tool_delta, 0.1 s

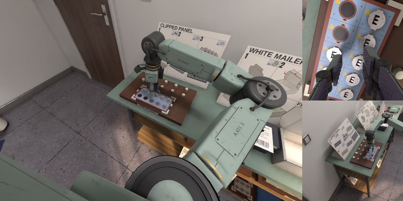R 8 442 435, 0 100 0, 21 1 98, 31. Base. Camera 517, 0 77 64, 100 0 0

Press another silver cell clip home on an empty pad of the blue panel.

R501544499500500450503 B500500500
